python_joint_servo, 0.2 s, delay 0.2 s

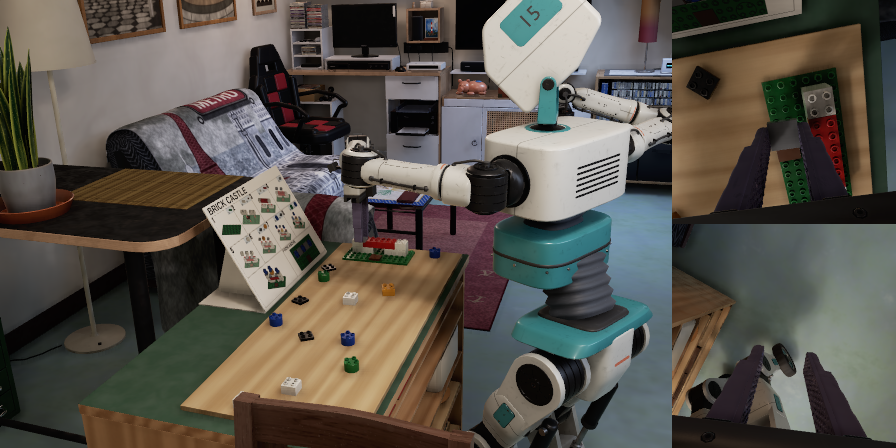R joints 134 92 -110 133 -74 108 -97, 280 -370 194, 0 0 -100, -63 -78 0, 44. L joints 92 20 -96 65 -85 86 72, 575 137 84, -1 0 -100, 47 -88 0, 31. Torso joints 329. Base. Camera -897 1406 803, 74 -59 -33, -64 -77 -4
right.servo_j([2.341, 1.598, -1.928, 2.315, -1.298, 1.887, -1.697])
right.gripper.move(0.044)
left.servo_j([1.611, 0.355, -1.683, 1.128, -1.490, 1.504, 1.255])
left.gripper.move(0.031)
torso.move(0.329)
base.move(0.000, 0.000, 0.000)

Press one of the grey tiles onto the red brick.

left.servo_j([1.600, 0.208, -1.677, 0.972, -1.493, 1.500, 1.297])
left.gripper.move(0.021)
